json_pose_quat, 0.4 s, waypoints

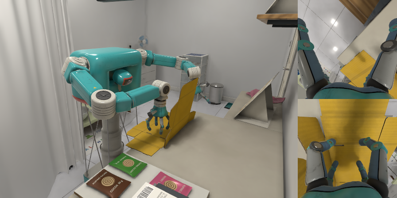R 436 -100 853, -1 -1 -100, -71 71 0, 76, tips 0 -44 123, 44 0 123, 0 45 123, -45 0 123. L 471 328 878, 3 30 -95, 100 -9 0, 126, tips 0 98 106, 99 0 106, 0 -96 109, -96 0 109. Base. Camera 857 -856 1327, -51 79 -34, 84 55 2
{"right": {"position": [0.436, -0.100, 0.853], "rotation": [0.005, 0.382, -0.924, 0.002], "gripper": 0.076, "thumb": [0.000, -0.044, 0.123], "index": [0.044, 0.000, 0.123], "middle": [0.000, 0.045, 0.123], "ring": [-0.045, 0.000, 0.123]}, "left": {"position": [0.471, 0.328, 0.878], "rotation": [0.101, -0.730, -0.667, -0.113], "gripper": 0.126, "thumb": [0.000, 0.098, 0.106], "index": [0.099, 0.000, 0.106], "middle": [0.000, -0.096, 0.109], "ring": [-0.096, 0.000, 0.109]}, "base": [0.000, 0.000, 0.000]}

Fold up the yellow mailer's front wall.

{"right": {"position": [0.451, -0.008, 0.843], "rotation": [-0.001, 0.382, -0.924, -0.001], "thumb": [0.000, -0.045, 0.123], "index": [0.045, 0.000, 0.123], "middle": [0.000, 0.044, 0.123]}, "left": {"position": [0.387, 0.293, 0.883], "rotation": [0.142, -0.618, -0.766, -0.106], "middle": [0.000, -0.099, 0.105], "ring": [-0.099, 0.000, 0.105]}}
